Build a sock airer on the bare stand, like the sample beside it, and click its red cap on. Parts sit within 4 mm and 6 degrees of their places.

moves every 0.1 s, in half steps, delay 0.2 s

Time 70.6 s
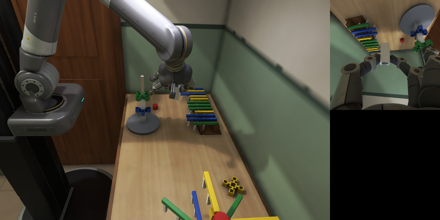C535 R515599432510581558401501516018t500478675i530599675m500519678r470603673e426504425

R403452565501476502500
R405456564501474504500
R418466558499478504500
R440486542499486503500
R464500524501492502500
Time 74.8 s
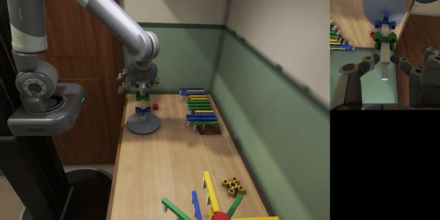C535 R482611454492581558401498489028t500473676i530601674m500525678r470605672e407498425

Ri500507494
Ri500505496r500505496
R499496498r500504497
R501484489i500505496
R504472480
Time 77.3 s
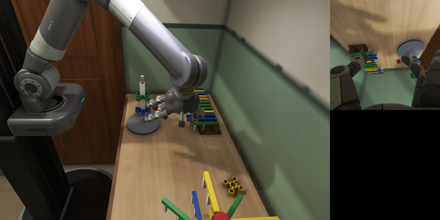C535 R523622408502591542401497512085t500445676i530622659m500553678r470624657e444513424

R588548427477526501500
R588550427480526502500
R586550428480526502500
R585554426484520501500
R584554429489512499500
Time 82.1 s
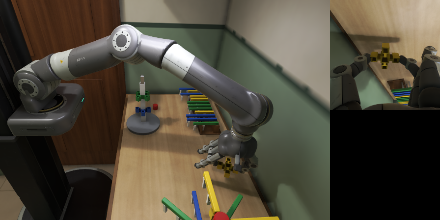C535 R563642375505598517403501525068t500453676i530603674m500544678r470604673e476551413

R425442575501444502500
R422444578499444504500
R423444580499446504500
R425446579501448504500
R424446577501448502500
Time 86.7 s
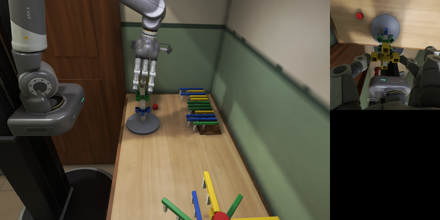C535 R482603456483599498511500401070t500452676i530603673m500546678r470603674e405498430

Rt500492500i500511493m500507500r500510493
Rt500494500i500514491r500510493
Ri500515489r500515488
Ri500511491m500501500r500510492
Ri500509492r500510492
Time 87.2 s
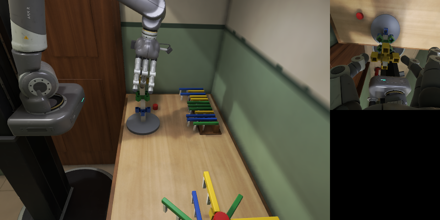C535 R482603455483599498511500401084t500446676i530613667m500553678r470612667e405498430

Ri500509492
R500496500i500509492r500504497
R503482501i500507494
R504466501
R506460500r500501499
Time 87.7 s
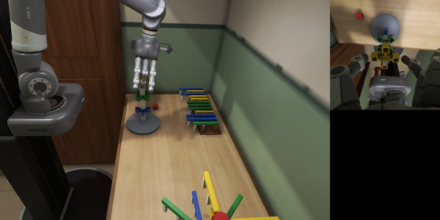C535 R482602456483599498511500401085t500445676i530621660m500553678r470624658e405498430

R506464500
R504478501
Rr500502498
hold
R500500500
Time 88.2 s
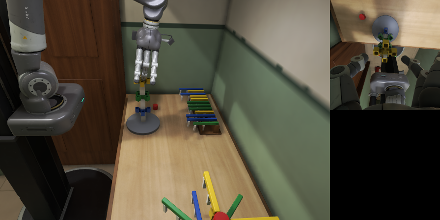C535 R483594456484599498511500401085t500445676i530625657m500553678r470623658e404498429

Rt500499500
Rt500494502i500495504m500506501r500498502
Rt500484504i500485512m500514502r500490508
Rt500470502i500478516m500527502r500478515
Rt500471500i500475516m500527500r500472516
Rt500476496i500481510
Rt500488497i500486506m500512498
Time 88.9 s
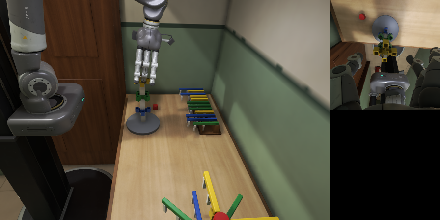C535 R483594456483599498511500401125t500425680i530609670m500573681r470606672e404498430

Rm500507498r500497500
hold
Rt500503499i500495500m500497499r500495500
R503496501t500511499i500487500m500488499r500488500
R504492505500496500500m500489500r500488500
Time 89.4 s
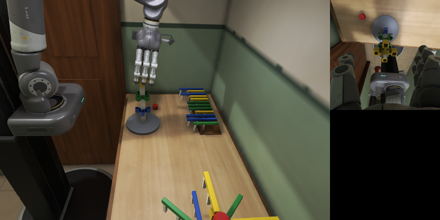C535 R483594456483599498511500401152t500408676i530591678m500590678r470590678e404498430

R509494514500490500500t500510500i500489500m500489500r500489500
R515500520500482500500t500508500i500489500m500488500r500489500
R521508527498474501500t500507500i500488500m500488500r500489500
R522512531499466498500t500506500i500489500m500489500r500489500
R523514532499460498500t500507500i500489500m500488500r500489500
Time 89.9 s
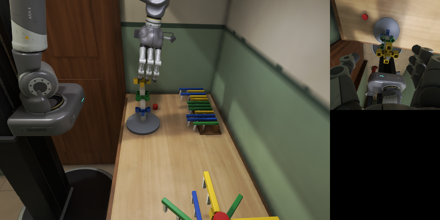C535 R486593459484599496521500402126t500422676i530572678m500572678r470572678e406498431

R522514531499458498500t500507500i500488500m500488500r500488500
R524518530501456497500t500508499i500488500m500488500r500488500
R524518530501456497500t500509499i500488500m500488500r500488500
R523518532501458497500t500510499i500488500m500488500r500488500
R526520534501458497500t500510500i500488500m500488500r500488500
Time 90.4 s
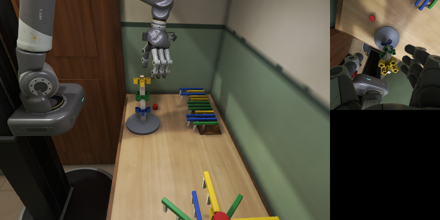C535 R492598468488599490557499418099t500432676i530555678m500554678r470555678e413500437

R526522534501456497500t500511500i500488500m500488500r500488500
R526522534501456497500t500511500i500488500m500488500r500488500
R526522534501456497500t500511500i500488500m500488500r500488500
R526522534501458497500t500512500i500488500m500488500r500488500
R526524534501458497500t500512500i500488500m500488500r500488500
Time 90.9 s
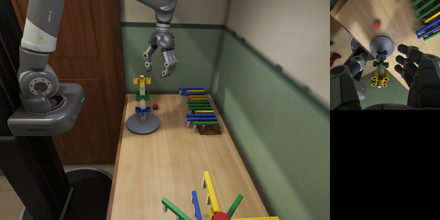C535 R500604477494599487586498449067t500446676i530537678m500537678r470537678e420503442

R526524534501456497500t500512500i500488500m500488500r500488500
R528524533501456497500t500512500i500488500m500489500r500489500
R526524534503458497500t500512500i500494500m500494500r500494500
R526524534504458499500t500512500i500495500m500496500r500495500
R526524534502456499500t500512500
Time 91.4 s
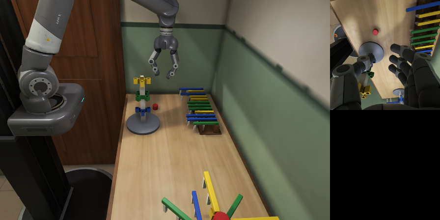C535 R507610486501599486599497488034t500463676i530520678m500520678r470520678e427507447

R528526533501456497500t500512500
R528526533501458497500t500502499i500498499m500498499r500498499
R528524533502458499500t500503499i500497499m500497499r500497499
R526526534504456499500t500502500i500500499m500500499r500500499
R526526534504456499500t500505500i500499500m500499500r500499500
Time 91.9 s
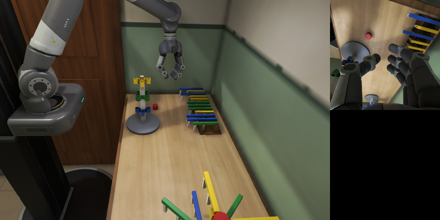C535 R515617496507599489596497529017t500476676i530516678m500517678r470516678e434511451

R525526532502456499500t500508498i500498499m500498499r500498499
R527528531502458499500t500509497i500496499m500496499r500496499
R528526533504458499500t500500501i500501500m500501500r500501500
R524524530504458499500t500498502i500503501m500503501r500503501
R524526530502456499500t500497502
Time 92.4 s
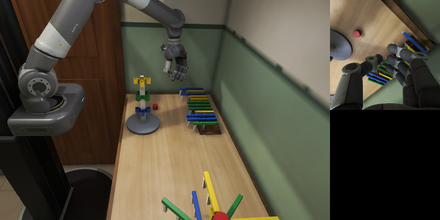C535 R522625505510599495575496566007t500484674i530513677m500514677r470513677e442517454

R524526530502456499500
R524528530503456501500
R524526528503456501500
R524526528502458499500
R521526527502458499500
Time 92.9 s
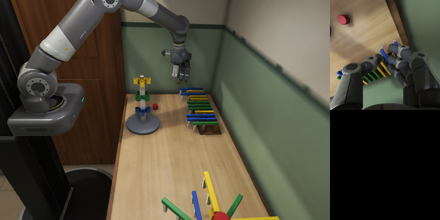C535 R529632514510600501542495591012t500481676i530516678m500517678r470517678e450525455

R521526527503458501500
R523528524503460501500
R521530525502466499500
R517526520502476499500
R511522515500484500500
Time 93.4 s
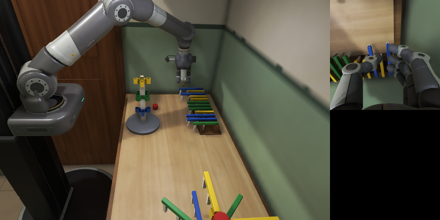C535 R535640521507600506504494600012t500481676i530517678m500517678r470517678e459535457

R507518508500492500500
R504512505500496500500
R500506500
hold
hold
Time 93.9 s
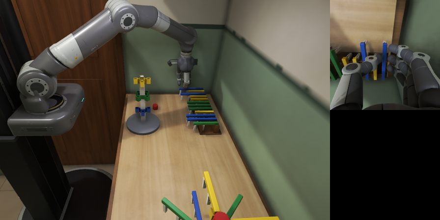C535 R538645525506600506492494600012t500481676i530517678m500517678r470517678e464542459

hold
R503506503502500499500t500498500i500502500m500502500r500502500
R506514504
R505520503
R503520501
R500520500
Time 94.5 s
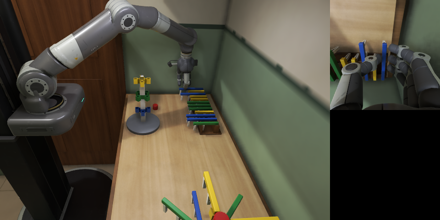C535 R538646525507600507492493599015t500480676i530518678m500518678r470518678e464543459

R500516500
R500510500
hold
hold
hold
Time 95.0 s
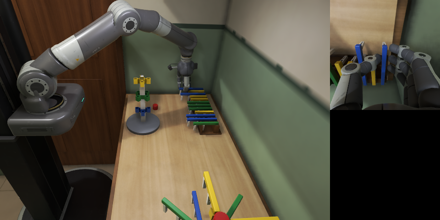C535 R538651525507600507492493599016t500479676i530518678m500519678r470519678e465545460

Rt500505500i500495500m500495500r500495500
hold
Rt500505500
Rt500501500i500499500m500495500r500495500
Rt500503499i500499500m500499500r500499500
Rt500508497i500496499m500497499r500497499
Rt500513494i500493497m500495497r500495497
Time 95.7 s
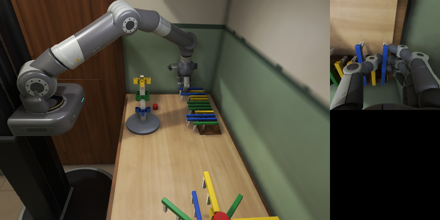C535 R538651525507600507492493599009t500482676i530515678m500515678r470514678e465545460

Rt500514494i500492497m500494497r500494497
R500492500m500493497r500493497
R499480498r500492497
R499464498
R500450500
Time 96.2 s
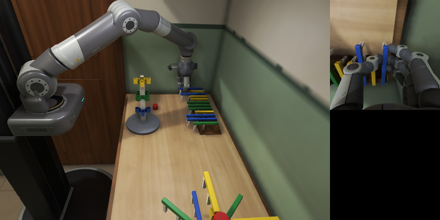C535 R538651525506600507492493599007t500484675i530514678m500514678r470514678e465545460

R500446500
R500450500
R500466500
R500486500
hold
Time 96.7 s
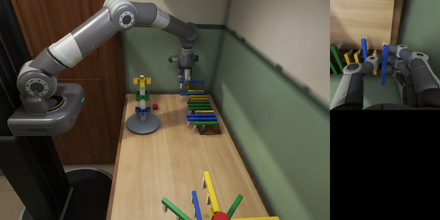C535 R538638525507599507492493599007t500484675i530514678m500514678r470514678e462540458

hold
hold
R491480490500502500500
R478462478
R454450456500502500500
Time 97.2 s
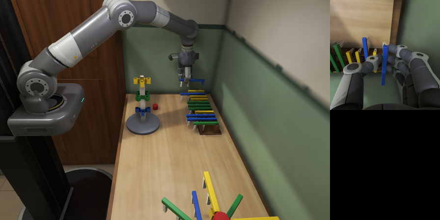C535 R538636525506600507492493599007t500484675i530514678m500514678r470514678e462539458

R432450434499504503500
R420456421499506503500
R414464416499504503500
R414476416497504505500
R420488421497504505500
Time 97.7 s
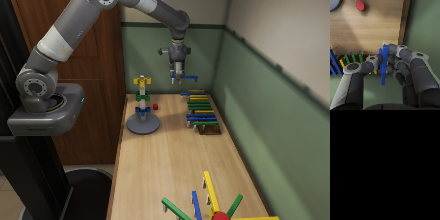C535 R522624509507600507496493600007t500484675i530514678m500514678r470514678e450521447

R442508443499504503500
R467520469
R487518487
R497506497499500503500
hold
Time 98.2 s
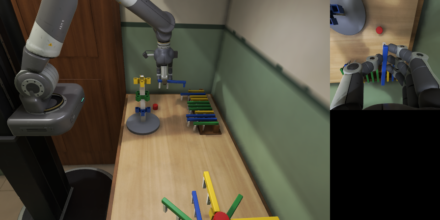C535 R506624494506600506499494600007t500484675i530514678m500514678r470514678e434508437

hold
R502500499 B499500500
B491500500
B476500500
B461500500
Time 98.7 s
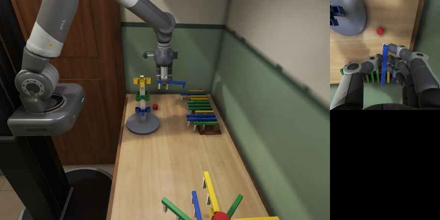C535 R506625494505600506499494600007t500484675i530514678m500514678r470514678e434508437

B451500500
B449500500
B455500500
B466500500
B482500500
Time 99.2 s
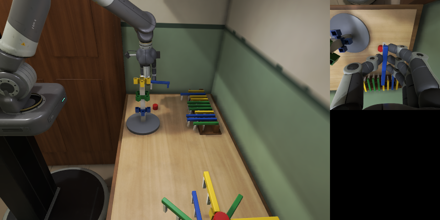C535 R483624492505600506499494600007t500484675i530514678m500514678r470514678e414508435

hold
hold
hold
hold
hold
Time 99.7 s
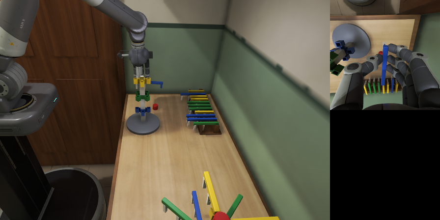C535 R477625492505600506499494600007t500484675i530514678m500514678r470514678e404508435

hold
R482488497t500515494i500491497m500491497r500491497
R460478492500498500500t500520491i500488495m500488495r500488495
R428482479502496499500t500521490i500487495
R404494464504494499500
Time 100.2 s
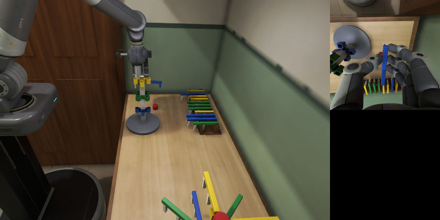C535 R474623492505600506499494600007t500484675i530514678m500514678r470514678e403508434

R398506445504494499500
R405514426502494499500
R424522409503494501500
R445524396503494501500
R476526392503494501500
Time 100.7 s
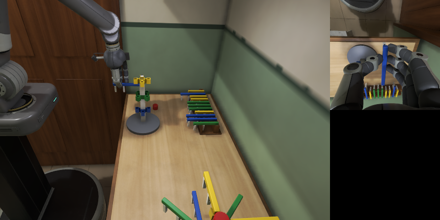C535 R449624477506599509493491599006t500484675i530513678m500513677r470513678e379499428

R502528396503494501500
R520524426
R526518458498498501500
R518508484
hold
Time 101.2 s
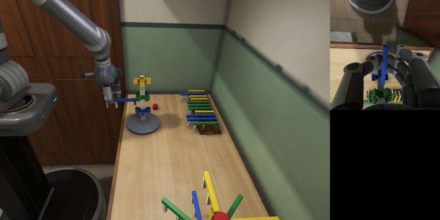C535 R447631453505599512489488599006t500484675i530513678m500513677r470513678e370497424

hold
hold
R501506502502500499500
R499512503
R498514501502502499500
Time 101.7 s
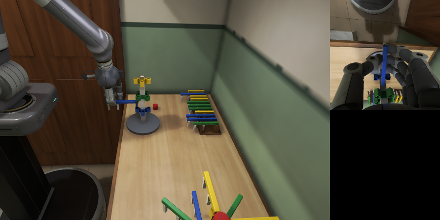C535 R448631452505599511488489599006t500484675i530513678m500513677r470513678e373497424

R498514501
R500516500
R500518500
R500520500
R500518500
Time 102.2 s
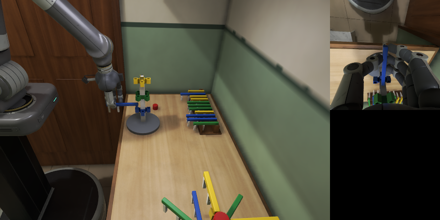C535 R448636452506599513489488599006t500484675i530513678m500513677r470513678e376498424

R500510500
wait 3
Rt500515494i500491497m500492497r500492497
Rt500504498i500497499m500498499r500498499
Rt500499500i500501500m500501500r500501500
Rt500498500i500502500m500502500r500502500
Rt500497500i500503500m500503500r500503500
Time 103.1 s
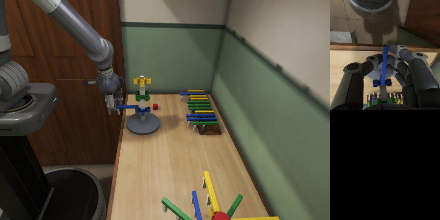C535 R448639452506599513489488599008t500483676i530514678m500514678r470514678e379498423

Rt500496500i500504500m500504500r500504500
hold
Ri500503500m500503500r500503500
Ri500502500
Rt500499500
R500496500m500501500r500501500
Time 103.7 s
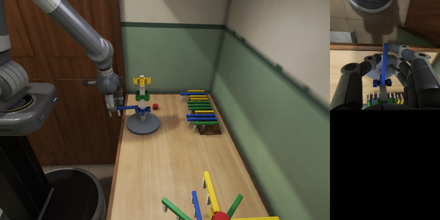C535 R448639452506599513489488599018t500478676i530519678m500519678r470519678e379498423

R500482500
R500468500
R499462498
R500468500
R500482500
hold
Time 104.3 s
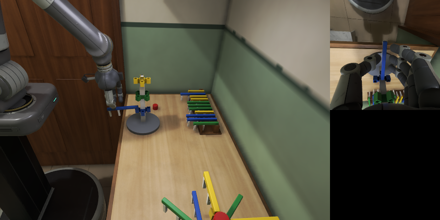C535 R448633452506599513489488599019t500478676i530520678m500520678r470520678e374497424

hold
R503498501t500501500i500499500
R511484513500498500500t500502500m500499500r500499500
R521474533498494501500t500509497i500495498m500496499r500496499
R544476564496490501500t500502500i500498500m500499500r500499500
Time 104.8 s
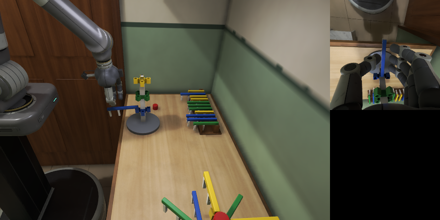C535 R448630452506599513489488599019t500478676i530520678m500520678r470520678e372497424

R565488590496488501500t500509497i500494499m500495499r500495499
R576502604496486501500t500498502i500500501m500499501r500499501
R574510604496486501500t500505498i500498499m500497499r500497499
R571520603496486501500t500496502i500502501m500501501r500501501
R566530594497486499500
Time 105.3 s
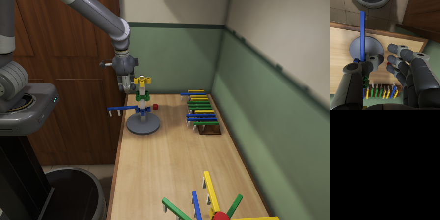C535 R463626473503600509479492597010t500484675i530515678m500517678r470516678e387501426

R547536567497490499500m500501501
R524534536499494498500i500501500
R509520514t500499500
hold
hold
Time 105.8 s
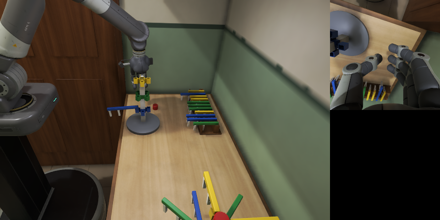C535 R476635492501600506470494595013t500481676i530517678m500517678r470517678e409511436

hold
B501500500
B510500500
B525500500
B538500500
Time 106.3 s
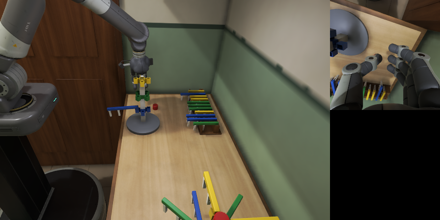C535 R476635492502600507470494595013t500481676i530517678m500517678r470517678e410512436

B542500500
B537500500
B523500500
hold
hold
